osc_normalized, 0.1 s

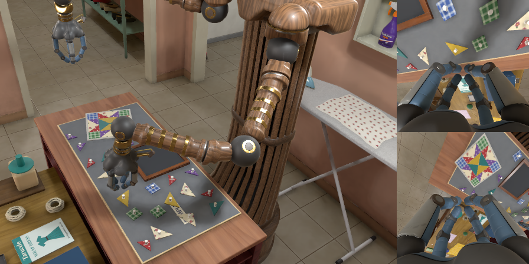R 743 -373 1268, 0 0 -100, 17 99 0, 18, tips 0 -19 179, 18 0 179, 0 19 179, -18 0 179. L 773 218 1027, 6 -14 -99, -54 83 -15, 17, tips 0 18 179, 19 0 179, 0 -18 179, -19 0 179. Base. Camera 1103 1229 2078, -44 -66 -61, -86 51 6

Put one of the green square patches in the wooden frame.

[0.000, 0.000, 0.000, 0.000, 0.000, 0.000, 0.82, 0.000, 0.000, 0.000, 0.000, 0.000, 0.000, 0.000, 0.000, 0.000, 0.000, 0.000, 0.000, -0.009, 0.034, -0.001, 0.031, 0.013, -0.006, 0.83, 0.000, 0.000, 0.000, 0.000, 0.000, 0.000, 0.000, 0.000, 0.000, 0.000, 0.000, 0.000, 0.000, 0.000, 0.000]
